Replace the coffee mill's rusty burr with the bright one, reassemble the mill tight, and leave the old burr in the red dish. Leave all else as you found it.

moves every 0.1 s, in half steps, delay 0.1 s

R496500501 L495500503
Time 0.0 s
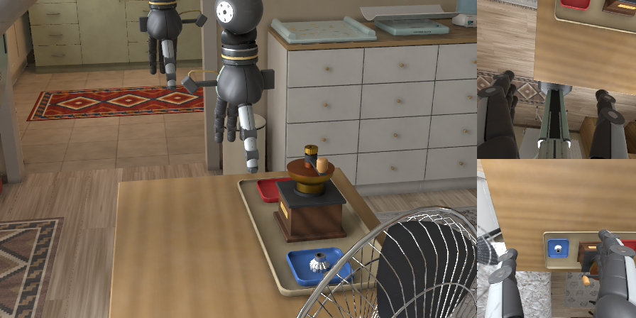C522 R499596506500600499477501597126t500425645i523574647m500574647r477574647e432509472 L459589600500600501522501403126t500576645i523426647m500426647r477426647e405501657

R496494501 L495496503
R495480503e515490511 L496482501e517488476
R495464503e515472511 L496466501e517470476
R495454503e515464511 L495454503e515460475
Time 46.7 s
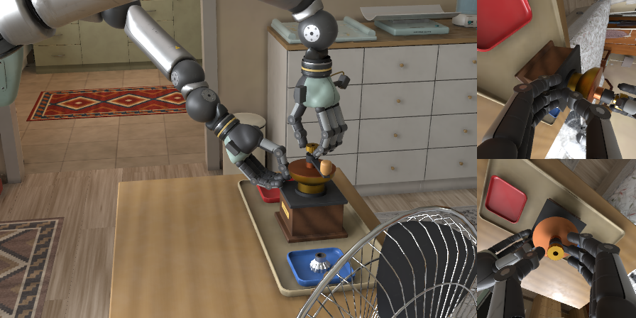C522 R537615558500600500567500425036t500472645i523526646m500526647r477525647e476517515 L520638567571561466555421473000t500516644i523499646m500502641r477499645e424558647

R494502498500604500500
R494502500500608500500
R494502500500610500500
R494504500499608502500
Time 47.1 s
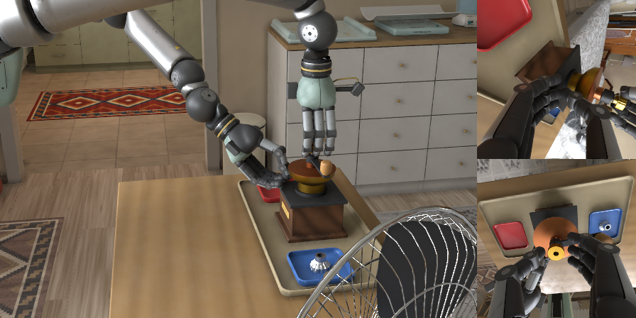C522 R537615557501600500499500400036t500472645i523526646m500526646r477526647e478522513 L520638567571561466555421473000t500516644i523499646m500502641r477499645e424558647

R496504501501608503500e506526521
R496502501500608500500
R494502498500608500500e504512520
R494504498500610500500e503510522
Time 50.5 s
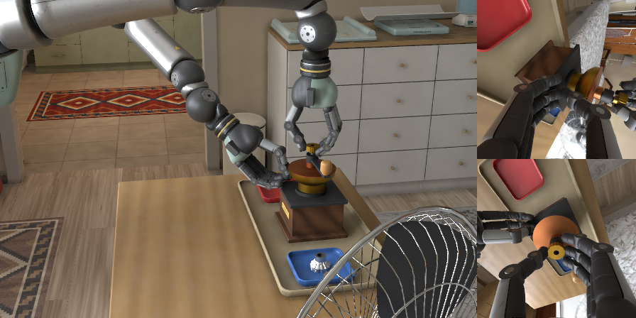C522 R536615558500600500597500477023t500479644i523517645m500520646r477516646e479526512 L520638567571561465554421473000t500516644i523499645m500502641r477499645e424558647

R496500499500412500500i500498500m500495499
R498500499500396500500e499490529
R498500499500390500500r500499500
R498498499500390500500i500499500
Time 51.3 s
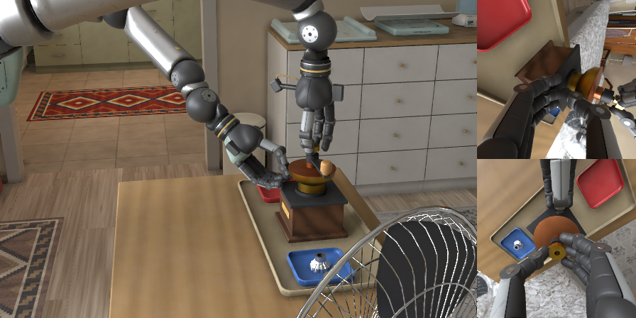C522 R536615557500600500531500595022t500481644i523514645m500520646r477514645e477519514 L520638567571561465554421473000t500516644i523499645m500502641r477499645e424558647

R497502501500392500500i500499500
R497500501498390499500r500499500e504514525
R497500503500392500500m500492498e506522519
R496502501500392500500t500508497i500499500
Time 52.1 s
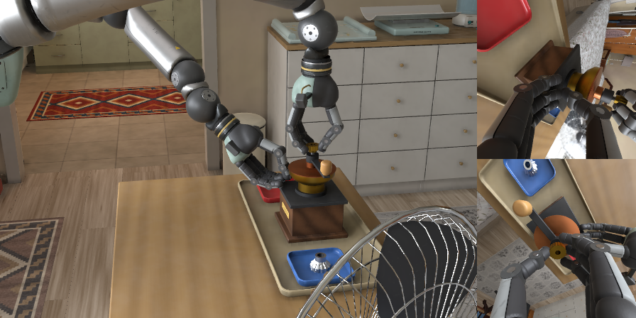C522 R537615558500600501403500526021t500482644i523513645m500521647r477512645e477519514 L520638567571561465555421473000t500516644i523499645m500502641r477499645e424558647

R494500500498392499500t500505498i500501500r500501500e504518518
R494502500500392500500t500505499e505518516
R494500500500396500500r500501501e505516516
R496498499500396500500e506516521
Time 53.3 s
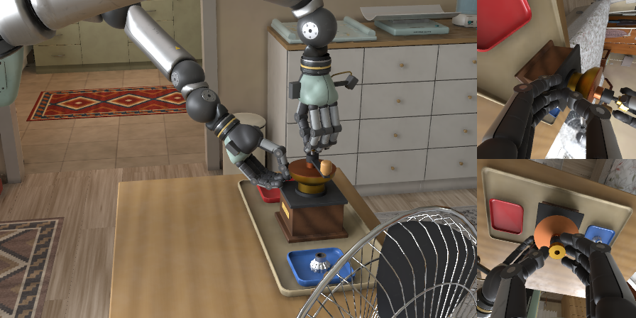C522 R536613558500600501552500415022t500480645i523515646m500520647r477514646e477517514 L520638566571561465555421473000t500516644i523499645m500502641r477499645e424558647

R496482501500474500500t500504499
R494472500t500505499i500499500m500494499r500499500
R494468498t500504499i500499500m500495499
R494478500t500503499i500500501r500500501
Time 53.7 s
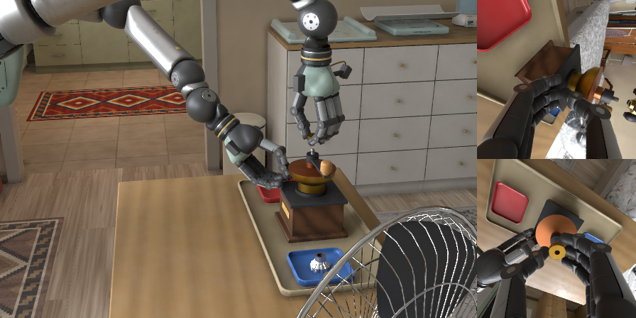C522 R536609557500600501567500425022t500481645i523515646m500521647r477515646e475514514 L520638567571561465555421473000t500516644i523499645m500502641r477499645e424558647

R496490501i500501500m500495498r500501500
hold
hold
hold
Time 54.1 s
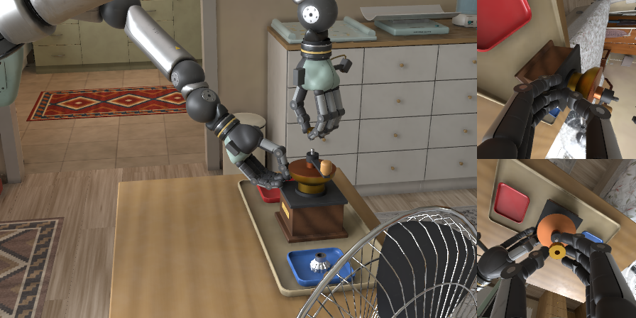C522 R536606558500600501566500425022t500480645i523515646m500521647r477515646e475512514 L520638567571561465554421473000t500516644i523499645m500502641r477499645e424558647

R485502495500508500500
R470502490500518500500
R448502480499534502500
R429504474499550502500
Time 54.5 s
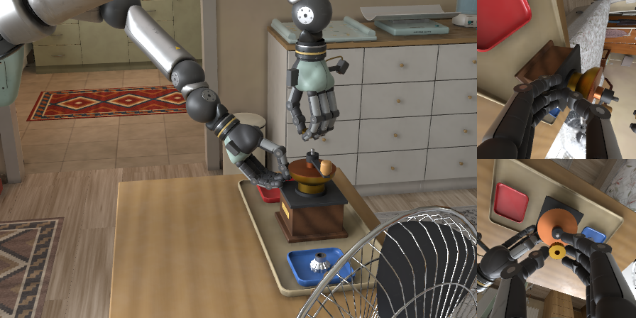C522 R532606556500600500559500419022t500480645i523516646m500521647r477515646e474511511 L520638567571561465555421473000t500516644i523499645m500502641r477499645e424558647

R418512468500560500500
R418524468500564500500i500499500m500494499
R419538471499568502500t500504499m500494498r500499500
R426550475499566502500t500505499m500493498
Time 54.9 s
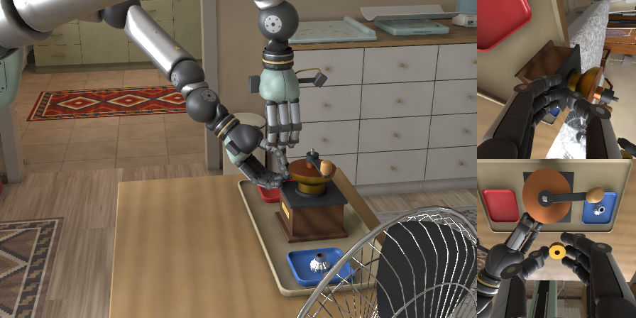C522 R516610549501600500518500402022t500480645i523515646m500520647r477515646e472514493 L520638566571561465554421473000t500516644i523499645m500502641r477499645e424558647

R434566476499568502500i500499500
R440576478500568500500t500505498r500499500
R442582478500566500500m500494499
R445582482500566500500t500504499m500495499e503548484
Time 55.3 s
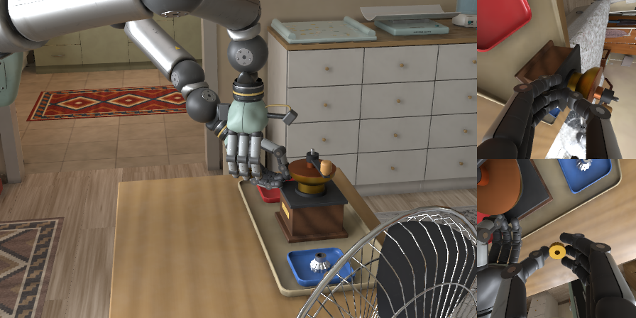C522 R501625543501600500467500406022t500481645i523514646m500520647r477514646e472523483 L520638566571561465555421473000t500516644i523499645m500502641r477499645e424558647

R445582482499566502500t500502499i500501500r500501500e503546486
R445584482502566501500
R451582482500558500500m500495498e499566483
R461578485500546500500
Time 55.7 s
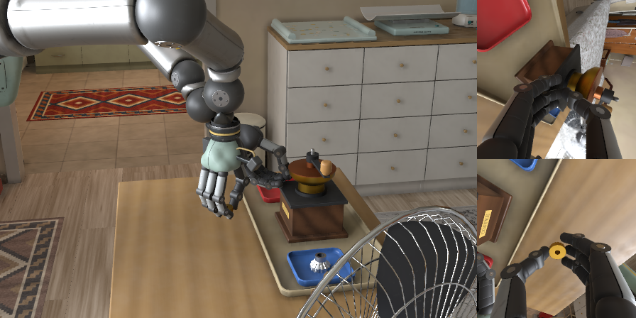C522 R490642539500600500427500432023t500480645i523515646m500521647r477515646e471533478 L520638567571561465555421473000t500516644i523499645m500502641r477499645e424558647

R475572492500528500500t500504499m500494498
R490560499500510500500t500505499i500499500r500499500
R497546501t500506498m500493498
R499530502t500505499m500494499
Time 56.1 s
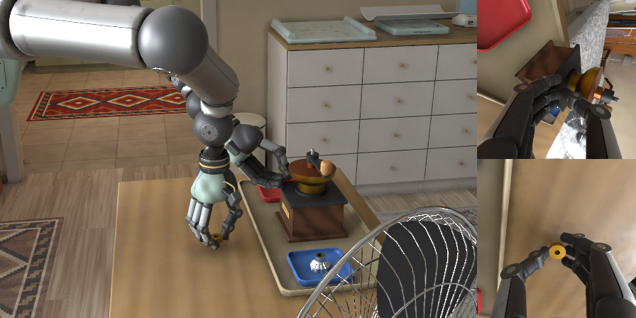C522 R486657537500600500416500446022t500481645i523515646m500520647r477515646e472543478 L520638567571561465555421473000t500516644i523499645m500502641r477499645e424558647

R497514501t500501500m500498500
Rt500499500i500501500m500499500r500501500
Rt500498500i500502500m500501500r500502500
Rt500498500
Rt500497500i500503500m500502500r500503500
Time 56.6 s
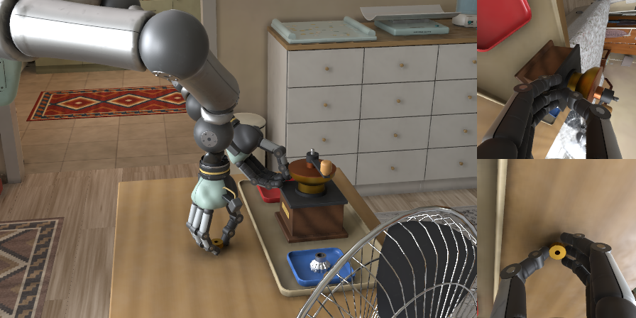C522 R486659537500600500416500446023t500481644i523516646m500521646r477516646e472545478 L520638566571561465554421473000t500516644i523499645m500502641r477499645e424558647

Rt500495501i500504500m500504501r500504500
Rt500490501i500509501m500509501r500509501
Rt500487501i500510501m500512501r500513501
Rt500486501i500509501m500513501r500513501
Rt500488500i500509500m500512500r500512500
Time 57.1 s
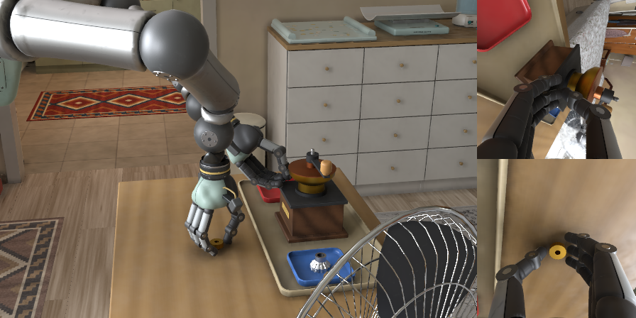C522 R486659538500600500416500446036t500473645i523523646m500527646r477523646e472545478 L520638566571561465554421473000t500516644i523499645m500502641r477499645e424558647

Ri500508500r500509500
Rr500507500
Rt500502501i500502501m500498501r500500501
Ri500500501r500498501
Rt500505500i500499501m500496501r500497501
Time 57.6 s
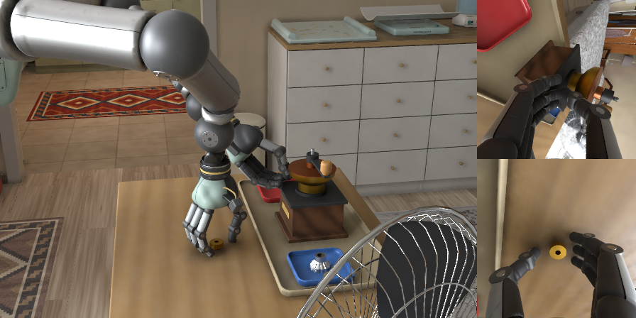C522 R486659538500600500416500446052t500464645i523529646m500534646r477531646e472545479 L520638566571561465554421473000t500516644i523499645m500502641r477499645e424558647

Rm500495500
R496506499t500499499i500505500m500501500r500503500
R498494499t500494500i500511500m500505500r500509500
R500478500500502500500t500498500i500507500m500501500r500505500
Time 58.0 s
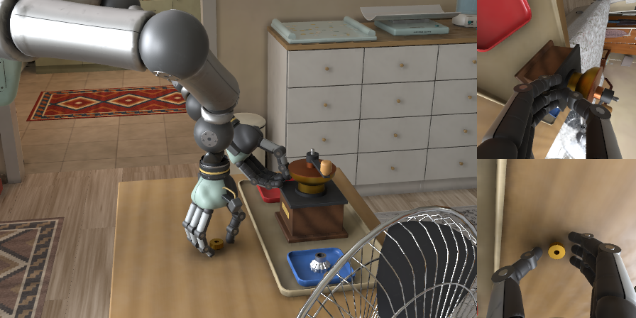C522 R486659538500600500416500446047t500468645i523528647m500532647r477529646e472545478 L520638566571561465554421473000t500516644i523499645m500502641r477499645e424558647

R504450501501508498500t500497500i500505500m500502500r500504500
R509430503501516498500t500495500i500504500m500504500r500504500
R521424507500534500500t500492500i500507500m500508500r500507500
R533428509499552502500t500489500i500510500m500511500r500510500
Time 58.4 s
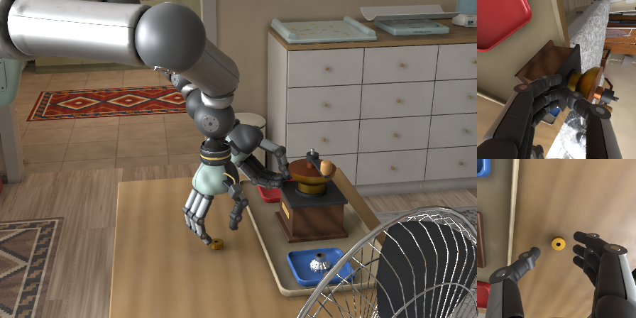C522 R488649537501600500413501451054t500463645i523536647m500535647r477536647e471541475 L520638566571561465555421473000t500516644i523499645m500502641r477499645e424558647

R541430510499562502500t500488500i500511500m500512500r500511500e503472509
R545432511500566500500t500487500i500512500m500512500r500512500e506472519
R545434511500566500500t500487500i500512500m500512500r500512500e506468519
R544434508500566500500t500487500i500512500m500511500r500512500e506462525
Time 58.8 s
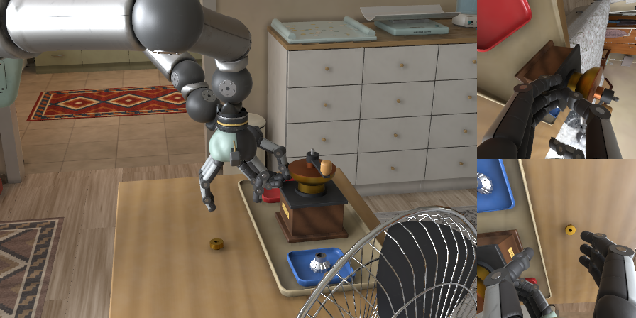C522 R497633539500600500400500494079t500451645i523548647m500548647r477548647e471534476 L520638567571561465555421473000t500516644i523499645m500502640r477499645e424558647

R543432510500566500500t500487500i500512500m500511500r500512500e506454532
R545434511500564500500t500486500i500511500m500511500r500512500e508462534
R549440510500566500500i500509500m500509500r500509500e510470539
R551446511500566500500e511470544
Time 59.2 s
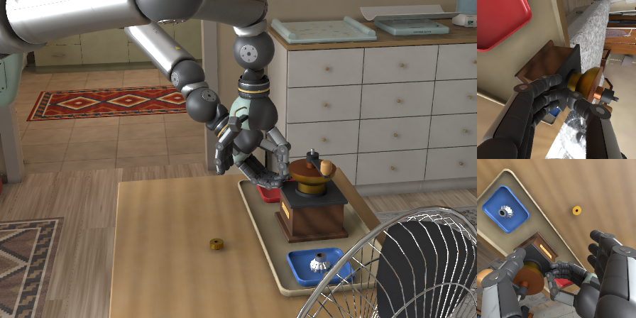C522 R507618541500600500409500543108t500436645i523563647m500562647r477563647e471524480 L520638566571561465555421473000t500516644i523499645m500502640r477499645e424558647

R555456512500566500500e513474551
R559468512500566500500e516482560
R569478515500568500500e521494570
R571488515500564500500e524508578
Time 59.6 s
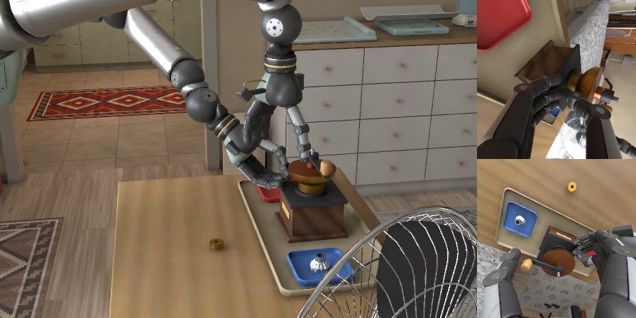C522 R520608544500600500442500582120t500430645i523568647m500568647r477568647e472517489 L520638566571561465554421473000t500516644i523499645m500502640r477499645e424558647

R570498513500562500500
R561502512498554499500
R544502508498540499500
R523502508501524498500
